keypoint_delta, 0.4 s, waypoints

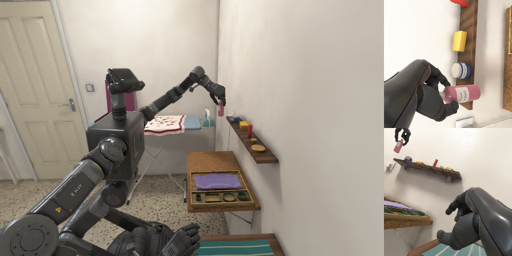R -7 564 424, 57 49 66, 49 -85 21, 21, tips 15 22 124, 15 72 125, 6 43 74, -10 40 66, -21 39 60. L 166 243 1005, 37 85 37, -73 1 68, 18, tips 15 -24 124, 15 -69 125, 7 -45 63, -10 -43 56, -22 -41 51. Base. Camera 643, -1 36 93, 100 2 0

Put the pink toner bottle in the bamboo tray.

R499500500503496501498503499t500499500i500500500m500500500r500500499l500500500 L457556436511499491489500512t501483496i502516496m500501500r500499500l500500500 B500500500
